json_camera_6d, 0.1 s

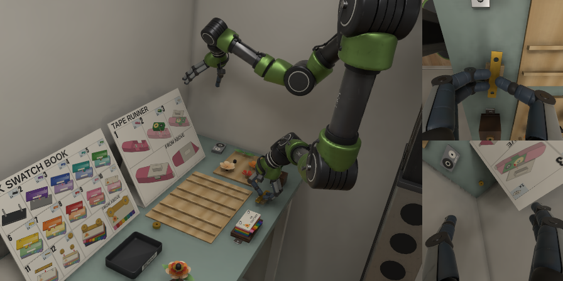R -33 -230 1640, -46 65 61, -82 -4 -57, 126, tips 0 -75 146, 12 74 147, -12 74 147. L 182 197 1478, -9 88 46, -83 -32 45, 6, tips 0 12 129, 12 -11 131, -12 -11 131. Base. Camera 1675, 9 -88 -46
{"right": {"position": [-0.033, -0.230, 1.640], "rotation": [0.347, 0.760, -0.549, -0.818, -0.042, -0.574], "gripper": 0.126, "thumb": [0.000, -0.075, 0.146], "index": [0.012, 0.074, 0.147], "middle": [-0.012, 0.074, 0.147]}, "left": {"position": [0.182, 0.197, 1.478], "rotation": [-0.544, 0.342, -0.766, -0.834, -0.318, 0.450], "gripper": 0.006, "thumb": [0.000, 0.012, 0.129], "index": [0.012, -0.011, 0.131], "middle": [-0.012, -0.011, 0.131]}, "base": [0.000, 0.000, 0.000]}

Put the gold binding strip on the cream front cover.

{"right": {"position": [-0.033, -0.230, 1.640], "rotation": [0.347, 0.760, -0.549, -0.818, -0.041, -0.574], "gripper": 0.126, "thumb": [0.000, -0.075, 0.146], "index": [0.012, 0.074, 0.147], "middle": [-0.012, 0.074, 0.147]}, "left": {"position": [0.185, 0.175, 1.465], "rotation": [-0.543, 0.340, -0.768, -0.835, -0.317, 0.449], "gripper": 0.000, "thumb": [0.000, 0.010, 0.128], "index": [0.012, -0.009, 0.129], "middle": [-0.012, -0.007, 0.130]}, "base": [0.000, 0.000, 0.000]}
